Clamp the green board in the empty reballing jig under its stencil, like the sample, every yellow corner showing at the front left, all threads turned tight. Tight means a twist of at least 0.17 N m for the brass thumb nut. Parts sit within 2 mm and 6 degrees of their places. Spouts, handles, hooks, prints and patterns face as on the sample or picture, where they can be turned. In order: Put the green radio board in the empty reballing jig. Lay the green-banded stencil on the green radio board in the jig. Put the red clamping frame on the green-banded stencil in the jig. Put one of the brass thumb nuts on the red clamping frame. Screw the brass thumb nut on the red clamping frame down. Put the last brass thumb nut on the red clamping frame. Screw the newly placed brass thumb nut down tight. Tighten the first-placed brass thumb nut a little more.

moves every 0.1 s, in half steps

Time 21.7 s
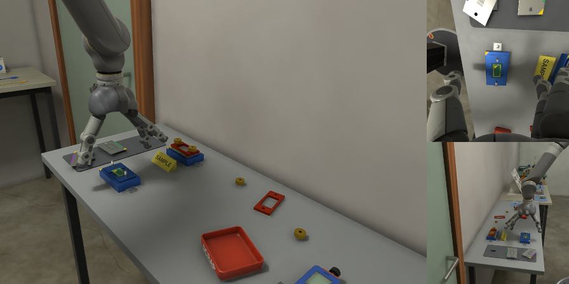C524 R443593436500600500573500568153t500409676i530623659m500590678r470625657e414447381

R497498503t500505499i500502498m500494499
R495496511t500511500m500488500
R493494519t500511499m500488500
R492494520t500510500m500489500
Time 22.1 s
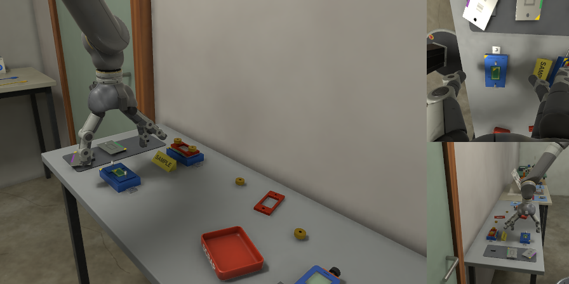C524 R442592439500600500573500568135t500420676i530622659m500577678r470625657e413447382

R491496521500498500500t500507500m500489500
R491500521t500506500m500489500
R492500523t500506500m500489500
R492498523t500507499m500489500
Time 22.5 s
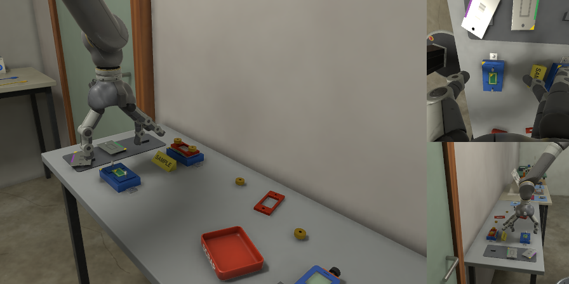C524 R440591444500600500573500569114t500427677i530622659m500564678r470625657e412449384

R491498521t500508499m500489500
R491500521500498500500t500508499m500488500
R491500521t500508500m500488500
R491500524t500509500m500488500
